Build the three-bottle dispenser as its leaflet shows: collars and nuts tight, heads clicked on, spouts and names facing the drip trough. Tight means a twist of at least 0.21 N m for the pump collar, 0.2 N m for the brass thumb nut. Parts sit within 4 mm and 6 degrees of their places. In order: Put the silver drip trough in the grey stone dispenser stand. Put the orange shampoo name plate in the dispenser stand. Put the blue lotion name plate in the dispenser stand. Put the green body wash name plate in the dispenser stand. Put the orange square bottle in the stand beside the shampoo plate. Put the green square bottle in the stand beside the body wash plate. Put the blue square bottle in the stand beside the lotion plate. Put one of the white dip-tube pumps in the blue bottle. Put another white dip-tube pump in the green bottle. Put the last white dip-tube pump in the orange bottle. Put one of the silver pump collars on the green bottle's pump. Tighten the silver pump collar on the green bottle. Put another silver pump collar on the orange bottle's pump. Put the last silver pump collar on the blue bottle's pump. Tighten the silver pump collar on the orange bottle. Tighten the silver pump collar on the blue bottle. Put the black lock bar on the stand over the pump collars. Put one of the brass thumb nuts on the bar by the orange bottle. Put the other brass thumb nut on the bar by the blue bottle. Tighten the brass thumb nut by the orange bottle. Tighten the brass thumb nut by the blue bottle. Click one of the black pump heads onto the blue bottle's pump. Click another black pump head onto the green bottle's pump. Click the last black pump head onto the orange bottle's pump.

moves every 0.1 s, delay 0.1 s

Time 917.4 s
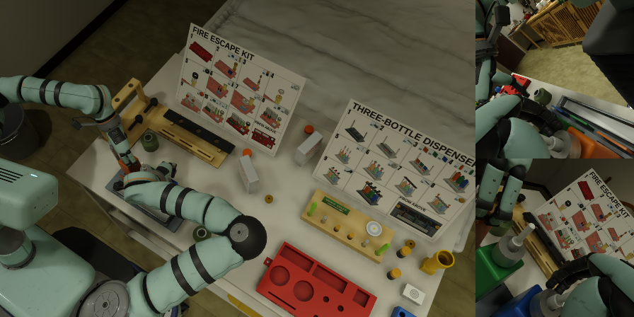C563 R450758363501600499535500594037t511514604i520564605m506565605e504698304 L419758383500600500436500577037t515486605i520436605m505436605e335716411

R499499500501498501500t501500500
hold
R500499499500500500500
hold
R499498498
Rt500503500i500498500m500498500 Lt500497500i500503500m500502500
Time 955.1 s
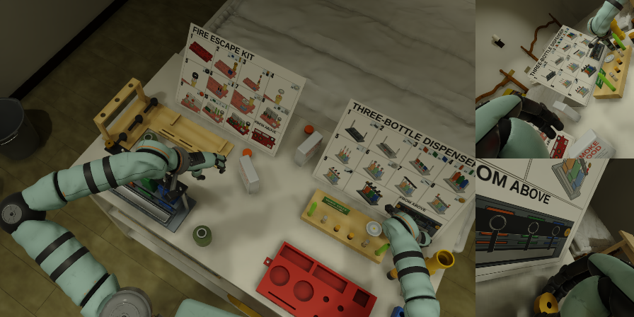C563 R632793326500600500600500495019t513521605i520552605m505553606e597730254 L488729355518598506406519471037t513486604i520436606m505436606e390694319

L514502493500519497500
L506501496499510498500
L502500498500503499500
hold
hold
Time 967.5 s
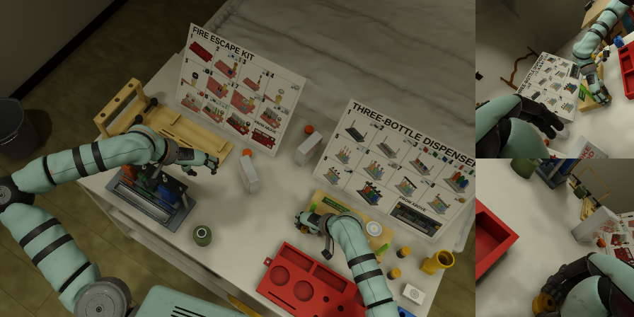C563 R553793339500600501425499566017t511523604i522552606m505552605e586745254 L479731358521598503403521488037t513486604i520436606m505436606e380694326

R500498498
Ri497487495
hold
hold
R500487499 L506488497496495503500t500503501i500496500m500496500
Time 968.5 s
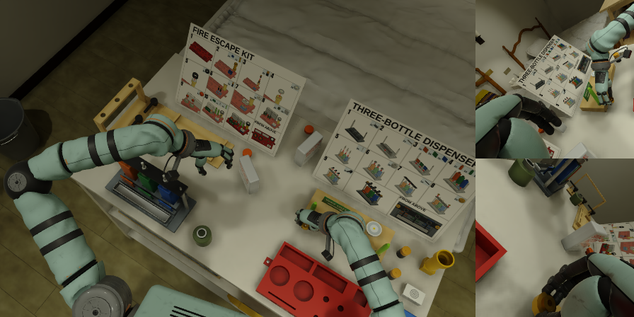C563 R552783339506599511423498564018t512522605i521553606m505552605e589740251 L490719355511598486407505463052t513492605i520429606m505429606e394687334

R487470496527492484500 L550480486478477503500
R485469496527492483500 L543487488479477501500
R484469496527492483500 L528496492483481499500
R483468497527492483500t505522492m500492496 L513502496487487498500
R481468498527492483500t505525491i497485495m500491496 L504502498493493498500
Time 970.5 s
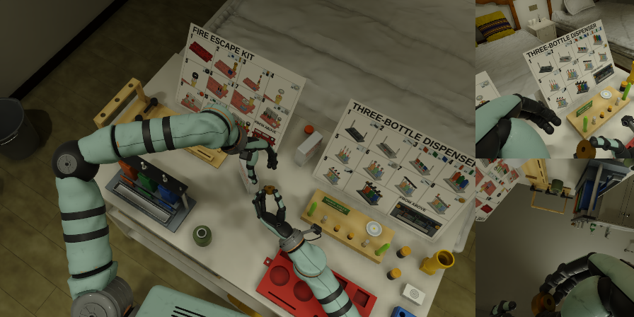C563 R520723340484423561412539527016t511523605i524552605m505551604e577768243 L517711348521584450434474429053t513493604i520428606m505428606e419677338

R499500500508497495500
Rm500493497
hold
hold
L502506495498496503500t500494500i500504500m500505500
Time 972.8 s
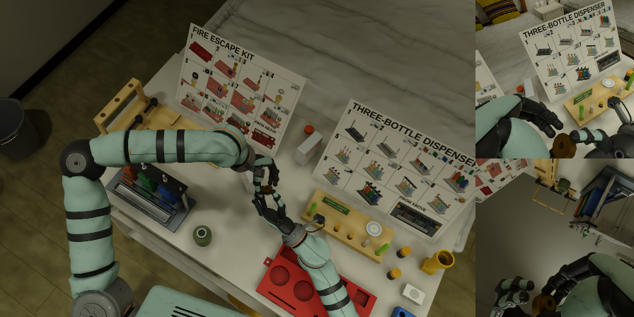C563 R520724341477418552414542528017t509522605i521552605m505552605e575769244 L519721342519584448443467425039t513486604i520435606m505435605e423676338

Rt505522493m500492497
Li500506500
Lt500496500i500506500m500505500
Rt507522493 Lt500496500i500506500m500504500
Lt500496500i500506500m500505500
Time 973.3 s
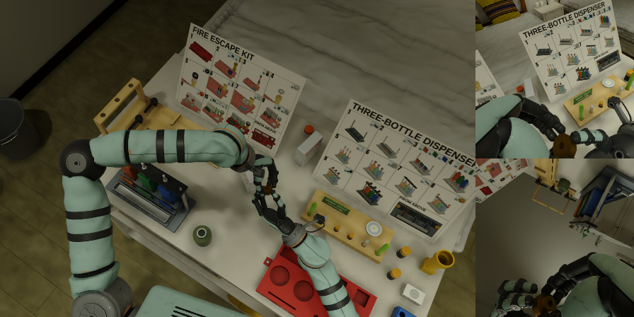C563 R520724341477418552414542528017t510522605i521552605m505552605e575769244 L519721342519584448443467425027t513481604i520443606m505441605e423676338

Lt500496500i500506500m500505500
Lt500501500i500501499
Lt500501500m500505500
L500499498t500495499i499505499m500501500
Lt501487497i499509498m500504498
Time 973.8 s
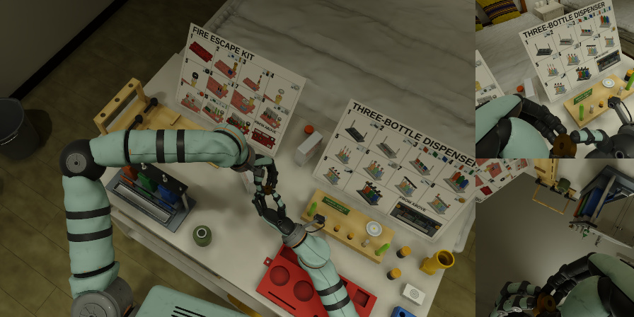C563 R520724340477418552414542528017t511522605i521552605m505552605e575769244 L519721342519584449443467425022t513480605i520445605m505446606e423676338

L499499498t501484496i498511498m500506497
Rt505517495i497489496m500495498
Rt502506499i499496499m500498499 Li498511497
Rt500499500i500501500m500501500
Rt500499500m500501500
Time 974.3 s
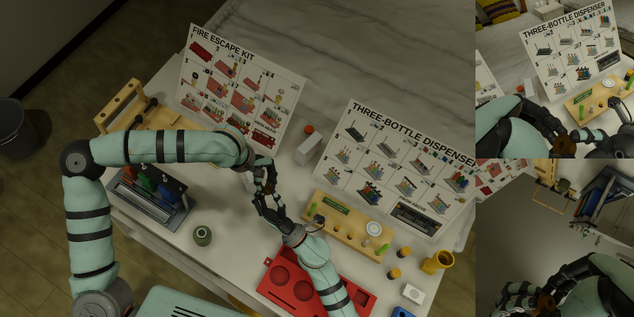C563 R520724340477418552414542528019t511521605i521553606m505553605e575769244 L519721342519584449443467425019t513478604i520446606m505447605e423676338

Rt500498500i500502500m500502500
Rt501498500i500502500m500502500
Rt501495500i500507500m500506500
Rt501492500i499511500m500512500
Rt501494500i499509500m500510500
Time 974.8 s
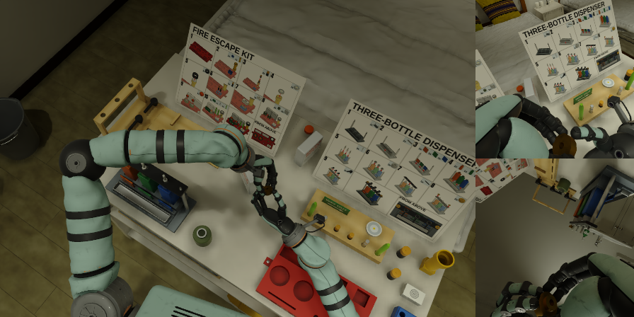C563 R520724341477418552414542528031t511516605i521560606m505560605e575769244 L519721342519584448443467425019t512478604i520447606m505447605e423676338

Rt501497500m500506500
Rm500501500
hold
Rt501500500
hold
Lt503486496
hold
L500497500
L498491503
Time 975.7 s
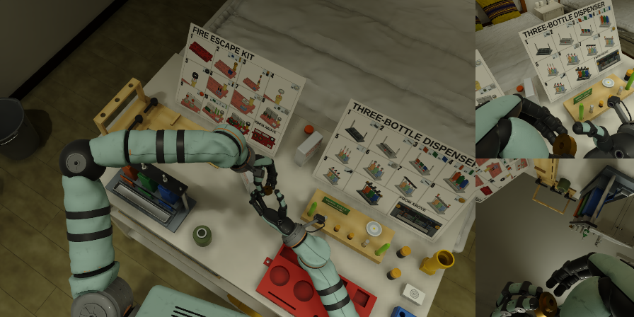C563 R520724341477418552414542528040t513513605i520565606m505565605e575769244 L519721342519584448443467425019t512478604i520447606m505447605e423676338

L496485507
L496482509
L496483508
L498489504
hold
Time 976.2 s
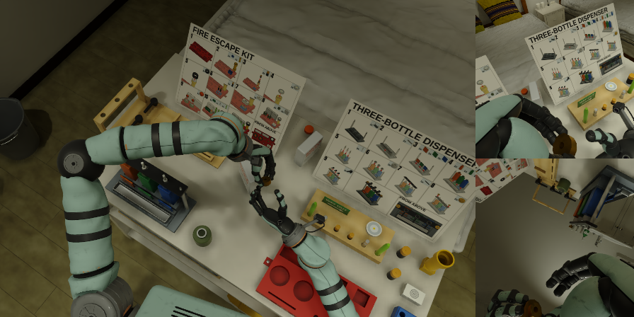C563 R520724341477418552414542528040t513513605i520565606m505565605e575769244 L518715346519584448443466425019t513478604i520447606m505447605e422676338

hold
hold
L491496500504506502500
L481496501509513503500e491500499
L465503504512518503500t503486496i498511496m500504498e476504498
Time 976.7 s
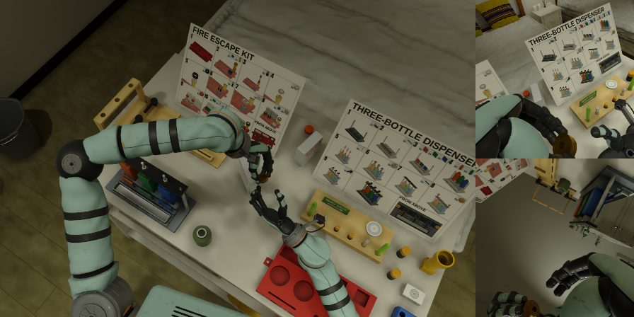C563 R520724341477418552414542528040t513513605i520565606m505565605e575769244 L515714347514586451439469427019t513478604i520447606m505447605e421675337

L451511506515520503500t503485496i498512496
L444517508514519502500t503482495i498513495m499506498
L443521509513518501500t503480494i498513495
L444525508513518500500t503479494i497514495m499506498
L445527507512518499500
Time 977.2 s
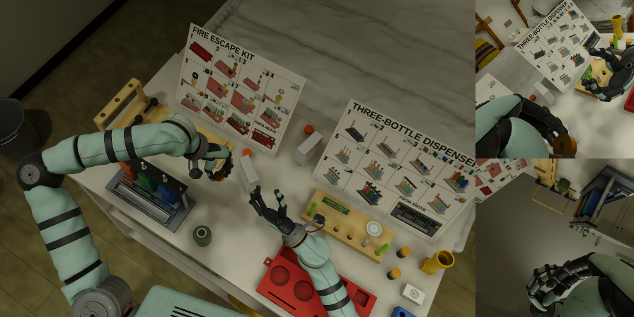C563 R520724341477418552414542528040t513513605i520565606m505565605e575769244 L487723353498596474417484447018t513478604i521447606m505448605e399683335

L448530506513519498500
L454532505513519497500
L467529503511516496500
L482523501508513497500
L493512499505507499500t503483495i498513496m501504499
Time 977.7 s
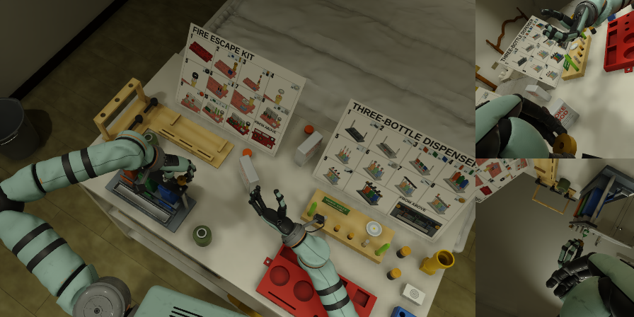C563 R519723341477418552414542528040t513513605i520565606m505565605e575769244 L463740357501600497403500475018t513478605i520447606m504448605e376694322

Lt503486496i499512496m501502499
L500498499
L500498499t502486496m500503499
hold
L499499497500500499500
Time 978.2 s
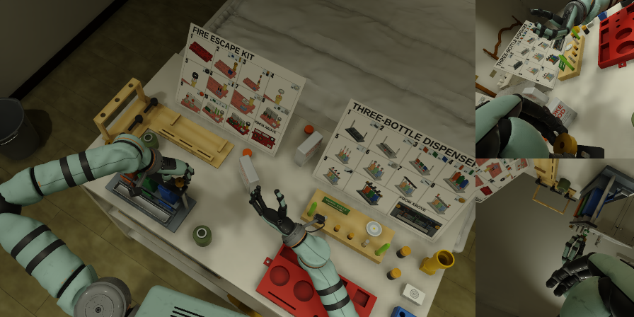C563 R520724341477418552414542528040t513513605i520565606m505565605e575769244 L462742357501600500402501479019t513478604i521447606m505447605e374695320

L498500496500500498500
L499502497
L500503498
L500504498
L500504498
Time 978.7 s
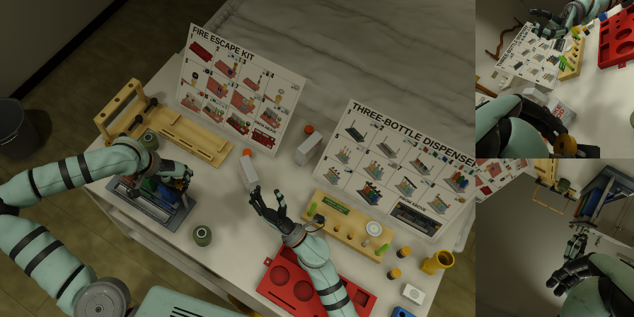C563 R520724341477418552414542528040t513513605i520565606m505565605e575769244 L462745356503600500402503479019t513478604i521447606m505447605e373696319

L500503498
L501503498
L500504499
L500504499
L500503498
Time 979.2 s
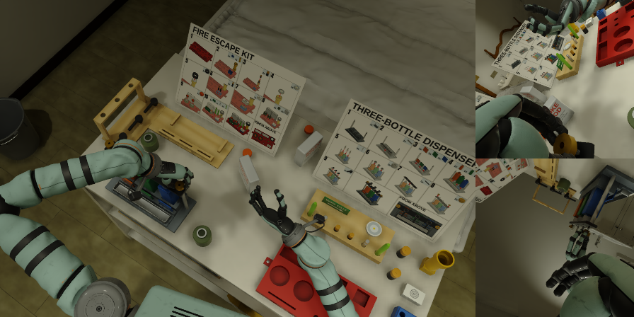C563 R520724341477418552414542528040t513513605i520565606m505565605e575769244 L462747356503600500402502479019t513478604i521447606m505447605e373696319

L500503498
L500503499
L501503499
Lt503485496i497513496
Lt503483495i497513495
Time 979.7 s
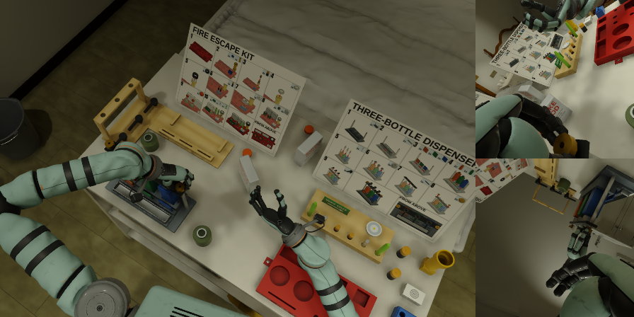C563 R520724340477418552414542528040t513513605i520565606m505565605e575769244 L462750356503600500402502479019t513478604i521447606m505447605e373696320

Li497514495m500504499
Lt503481495
Lt504479493i497515494m500505498
R503498499499500501500
R510496500497501504500e505497498
R519493501493502509500e509495495
R529491502489503513500e512493492
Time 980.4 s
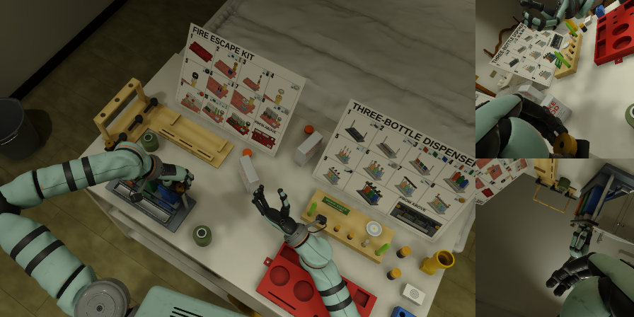C563 R523723341481419556412539527040t513513605i520565606m505565605e576768244 L462750356503600500402502479018t513478604i521447606m505448605e373696320

R537490501485503517500e516490488
R544491501481503521500e519487485
R550492499478503525500e521485482
R552493496476503529500e523482479
R551496493473504532500
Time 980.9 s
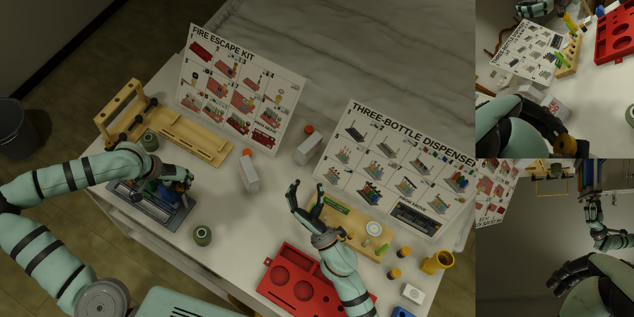C563 R547720343513443581403510523040t513513605i520565606m505565605e586762236 L462750356503600500402502479018t513478604i521447606m505448605e373696320

R549499488471504534500
R544502482469504535500
R537507477468504535500
R532510473468506535500e516466470 L500499499
R527512468467507534500e512468470 Lt503483495i497514495m500503499
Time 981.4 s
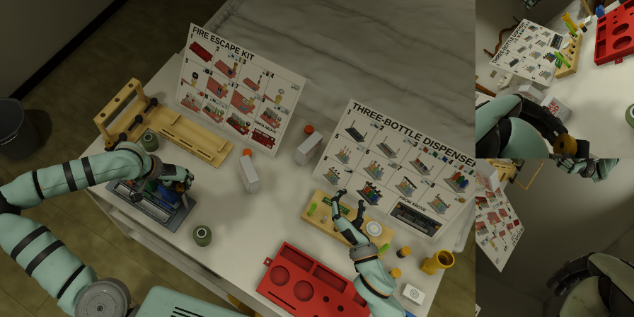C563 R573724334536514592415465539040t513513605i520565606m505565605e599746220 L462750356503600500402502479018t513478604i521447606m505448605e373696320

R522514464467508532500e510465470 Lt503485496i497513496m500502500
R520513462468509528500e507465472 Lt503486496i497512496m500501500
R518509461470510525500e504466473 Lt504483495i497513495m500503499
R514505460473510523500e501468475 Lt504481495i498514495
R510501462476509521500e498470479 Lt504480493i498515494m500505498
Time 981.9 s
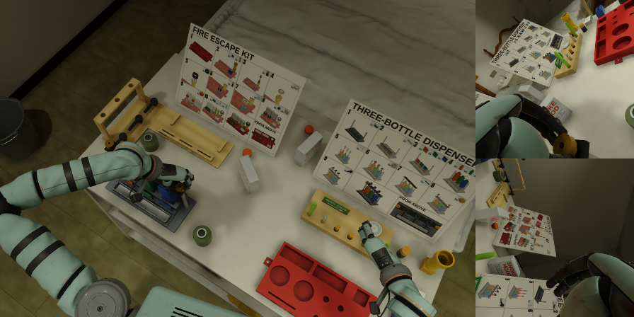C563 R584734310521582554451461578040t513513605i520565606m505565605e603724200 L462750356503600500402502479019t513478604i520447606m505448605e373696320

R507497465479507519500e497475482
R503494468482505516500e497480485 Lt504479494
R500493472486504514500
R500491478489504511500 L500499499
R499492484492502508500
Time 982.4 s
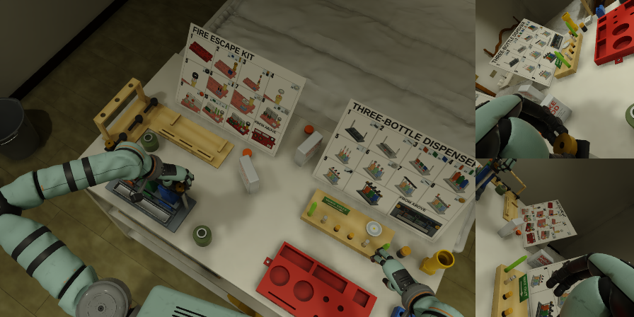C563 R585732294500596526468475591040t513513605i520565606m505565605e601714192 L462750356502600500402502479018t513478605i521448605m505448605e373697320

R498494489495501505500
hold
R500498498499500501500
hold
hold
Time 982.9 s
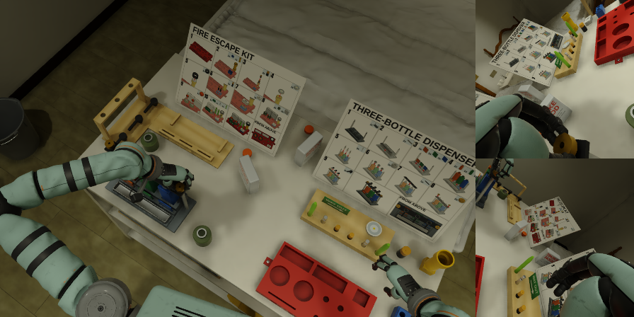C563 R585731290494598520471479594040t513513605i520565606m505565605e600710190 L462750356502600500402502479020t513480605i522447606m505448605e373697320

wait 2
Lt502489498i498508498m500502500
Lt500501500i500501500m500501500
Li500499500m500499500
Lt500501500i500498500m500498500
Lt500501500i500498500m500497500
Lt500502500i500497500m500497500
Lt500508500i500491500m500491500
Lt500512500i499486500m500486500
Lt500509500m500487500
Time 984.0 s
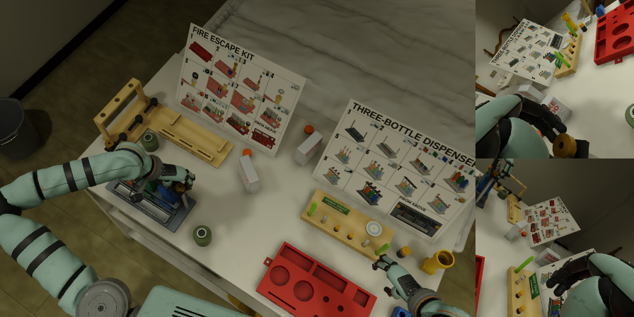C563 R585731290494598520471479594040t513513605i520565606m505565605e600710190 L462750356502600500402502479032t513485605i522440606m506441605e373697320

hold
hold
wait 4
Lt500499500
L500492499
L499482499
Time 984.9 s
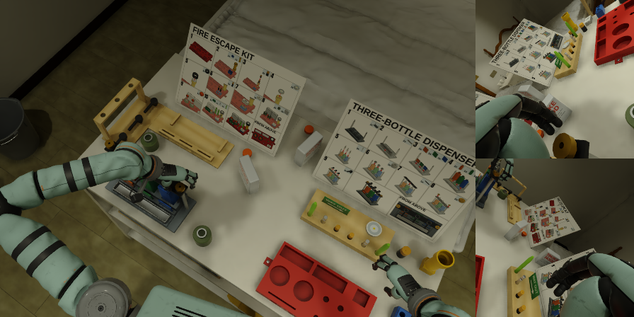C563 R585731290494598520471479594040t513513605i520565606m505565605e600710190 L462750356503600500402502479049t513492605i521431606m506430605e373697320

L501478498500497500500
L504479498500490500500
L511483496500481500500
L521486494500473501500e513491513
L531487492500468501500e525485523
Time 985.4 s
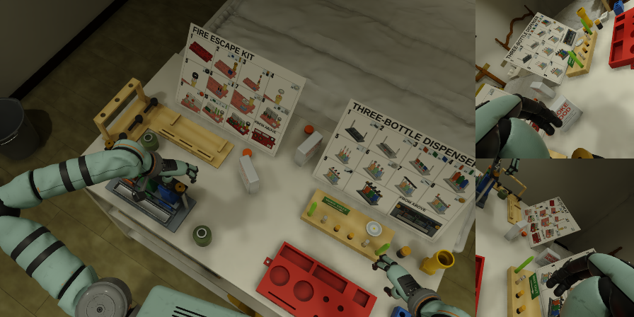C563 R585731290494598520471479594040t513513605i520565606m505565605e600710190 L464741355502600500407502464048t513491605i521431606m506430605e374696320

R500499499 L539488490500466500500e539482531
L544491489500465500500
L547493489500465499500
L547495489500465499500
L544497488500466500500
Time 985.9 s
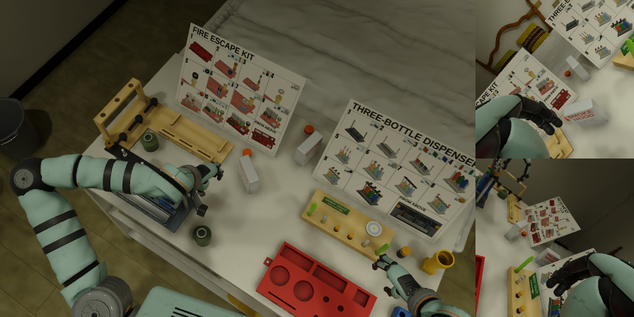C563 R585731290494598519471480594040t513513605i520565606m505565605e600710190 L489735350501600500453500412048t513491605i521431606m506430605e407682337

L539498489501466500500
L532501491501466500500
L522503494500471500500
L512504497500478499500
L504503498500486499500
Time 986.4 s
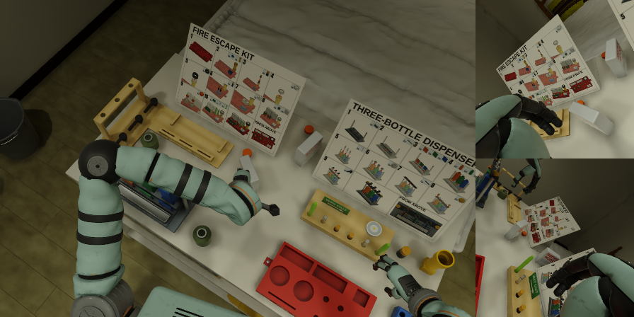C563 R585731290494598520471479594040t513513605i520565606m505565605e600710190 L506736346500600500507500400048t513491605i521431606m506430605e436671335

L500500499500494500500
hold
hold
hold
hold
L498499500
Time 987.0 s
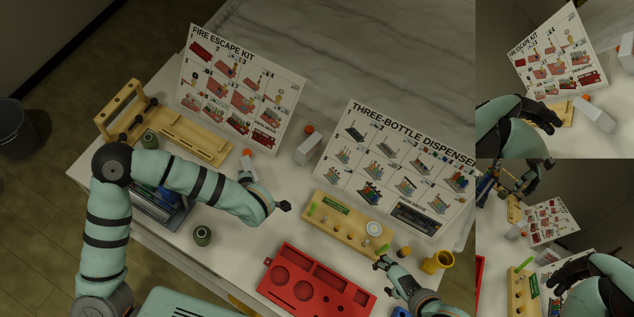C563 R585731290494598520471479594040t513513605i520565606m505565605e600710189 L508737346500600500520500402048t513491605i521431606m506430605e442669333

L497500500
hold
L498499500
hold
hold
B500502500
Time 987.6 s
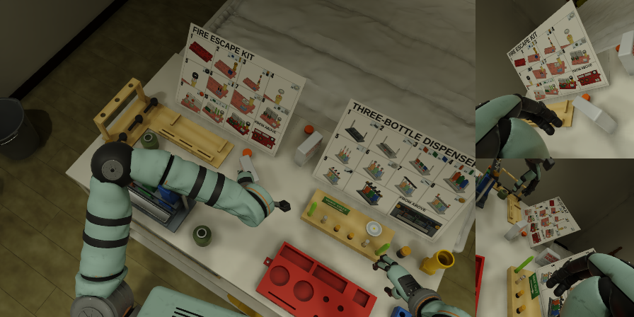C563 R585731290494598520471479594040t513513605i520565606m505565605e600710189 L507738346500600500520500402048t513491605i521431606m506430605e442670333

B499509500
B498517500
B496526500
B494534500
B493542500
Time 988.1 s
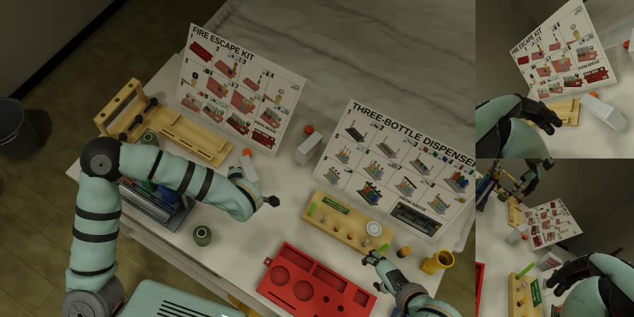C563 R577731294493598520471479594040t513513605i520565606m505565605e594710193 L499738350500600500520500402048t513491605i521431606m506430605e434670336

B493549500
B492555499
B491559499
B490563500
B490566500
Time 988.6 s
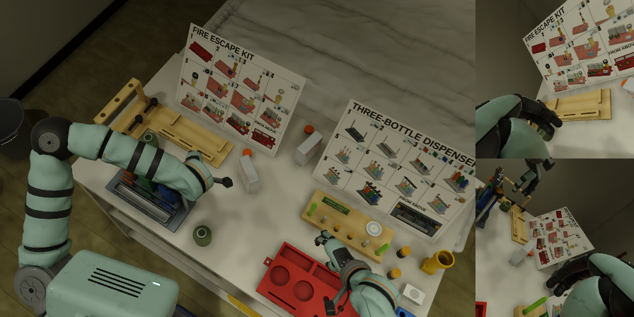C563 R546731308494598520471479594040t513513605i520565606m505565605e561710207 L469738363500600500520500402048t513491605i521431606m506430605e402670351

B490567499
B490567499
B490566500
B490563500
B491560500
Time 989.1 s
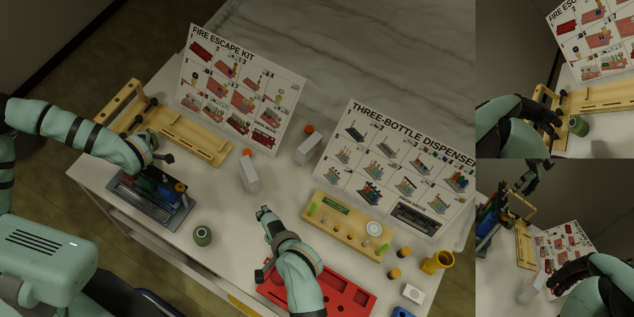C563 R515731322494598520472479594040t513513605i520565606m505565605e534710219 L438738378500600500520500402048t513491605i521431606m506430605e376670363

B492555500
B492549499
B493542499
B495535500
B496527500
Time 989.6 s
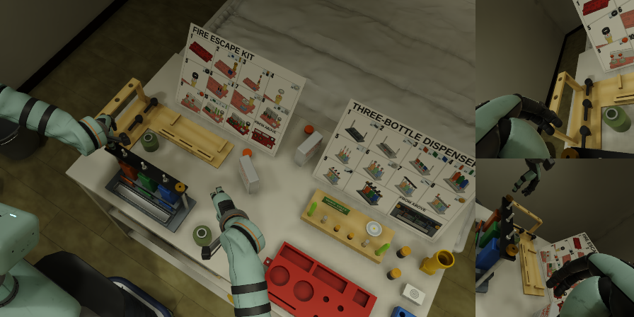C563 R489730333494598520472480594040t513513605i520565606m505565605e507710231 L412738389500600500520500402048t513491605i521431606m506430605e349670375

B497518500
B499509500
hold
hold
hold
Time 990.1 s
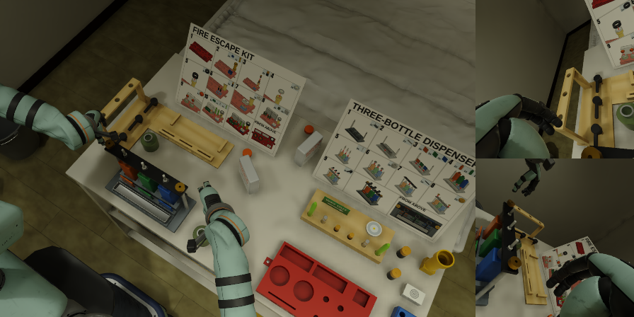C563 R484731336494598520472480594040t513513605i520565606m505565605e499710235 L407738392500600500520500402048t513491605i521431606m506430605e341670379

hold
hold
L498505499t500498500i499502500m500504500
L501513497t500496500i499504500m500505500
L501516497m500504500
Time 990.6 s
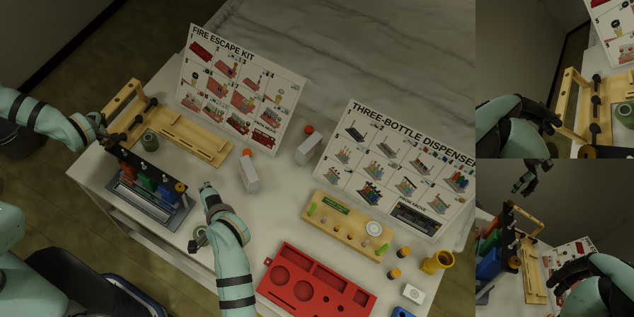C563 R484731336494598520472479594040t513513605i520565606m505565605e499710235 L407741391500600500520500402045t513490605i520432606m505433605e342671380

L500517498i500502499
L499516499t501490499i500505499m500505499
L498514499t500499500i500501500m500501500
L498511499m500499500
L499507499i500498500m500498500
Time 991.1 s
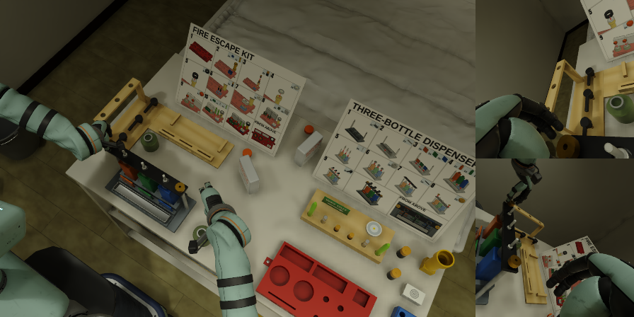C563 R484731336494598520472479594040t513513605i520565606m505565605e499710235 L407749391500600500520500402035t513483605i520436605m505437605e345674381

hold
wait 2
L498499500
Lt500496499i500502500m500502500
L499499500499500499500t500493499i500505500m500505500
L500499500t500494500
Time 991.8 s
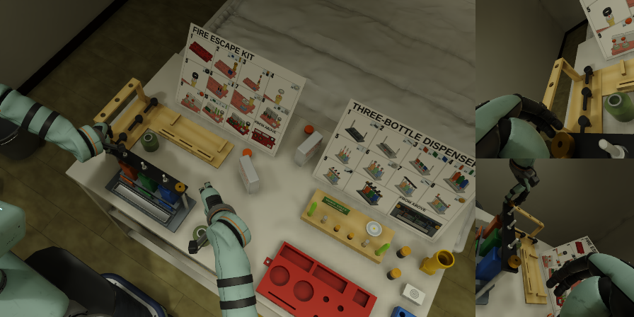C563 R484731335494598520472479594040t513513605i520565606m505565605e499710235 L408750391500600500520500402037t513485605i520436605m505436605e345675382

Lt500496500i500505500m500505500
Lt500497500i500505500m500505500
Lt500496500
Lt500501500i500505500m500505500
Li500505500m500505500
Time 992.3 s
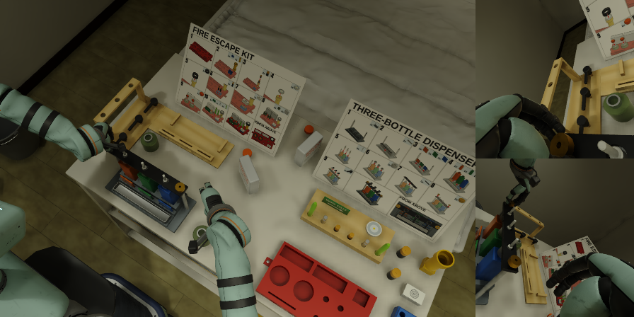C563 R484731335494598520472479594040t513513605i520565606m505565605e499710235 L408751391501600499520499402024t513479605i520443605m505443605e346675382

Lm500502500
Lt500498500i500501500
Lt501490498i500503499m500503498
Lt501482496i499506498m499507497
Lt501485496
R498498500500499500500t500498500i500502500m500503500 Li499507498m500508498
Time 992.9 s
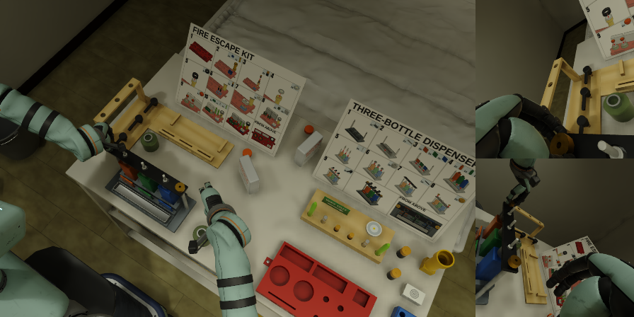C563 R484731335494598520472479594040t513513605i520565606m505565605e499710235 L408751391501600500520499402020t513478604i520446605m505446605e346675382

R496495502499493499500t500496500i500504500m500505500 Li499508498
R494492505498485499500
R488493510496477498500
R482496516496472497500
R476500521496469497500
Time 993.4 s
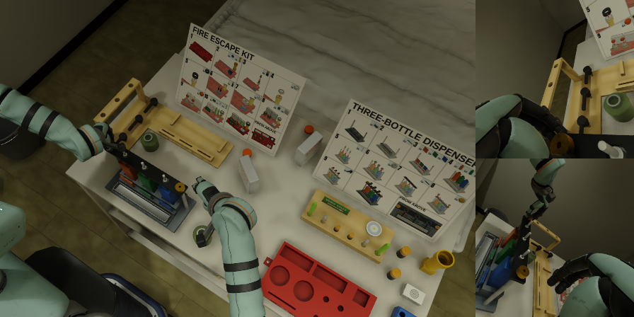C563 R481729339491599513447484583047t513510605i520569606m505570605e502714244 L408751391501600500520500402020t513478604i520447605m506446605e346675382

R472502523496468496500
R471505524497468495500
R472508523497468495500
R476510519498469495500
R480511515499471495500
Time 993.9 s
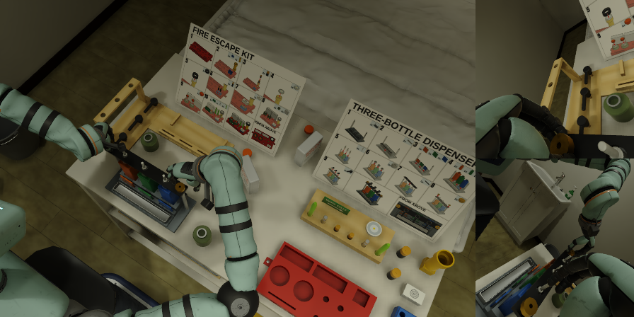C563 R467732351494600502407494537048t513509605i520569606m505570605e500719276 L408751391501600500520499402020t513478604i520447605m506446605e346675382

R487510510500477496500
R493508505500484497500
R496504501500492498500
R498500499500498499500
hold
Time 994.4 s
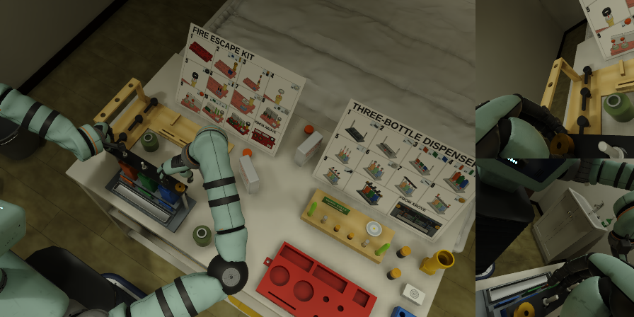C563 R462737356500600500400500505048t513509605i520569606m505570605e495720291 L408751391501600500520499402020t513479604i520447605m506446605e346675382

hold
R498505499t500503500i500497500m500497500
R498512499t500504500i500498500m500499500
R499516499t501513498i499494499m500494499
R499517499t500502500i500498500m500497500
R499516500t500509498i499494499m500494499
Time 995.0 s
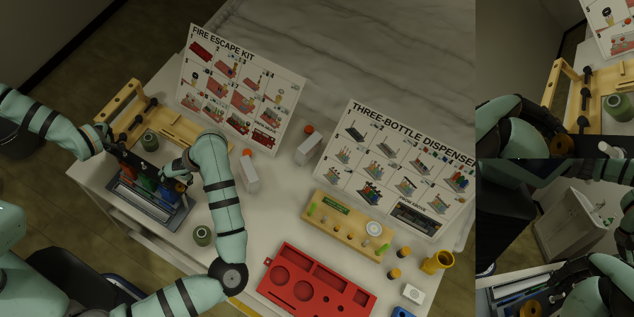C563 R462743355500600500400500506037t513516604i520565605m505566605e495724290 L408751391501600500520499402020t513479604i520447605m506446605e345675382

R498513500t499496500i500501500m500500501 Lt499486496i499506498m499507497
R498510499i500501500
R499507499t500495501
hold
R499499499
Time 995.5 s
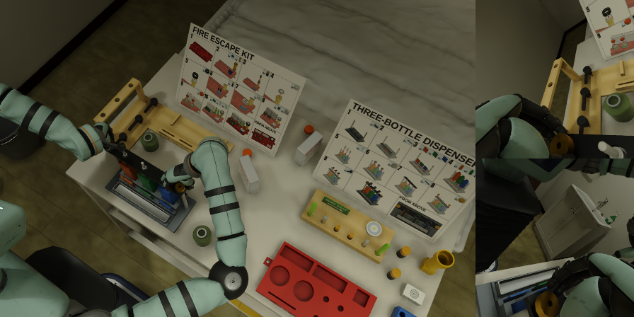C563 R462750356500600500400500506038t512515604i520565605m505565606e495728289 L408751391501600500520499402020t513479604i520447605m505446605e346675382

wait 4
R498498499
R497498499
hold
hold
hold
R499499500t500506500i500495500m500494500
hold
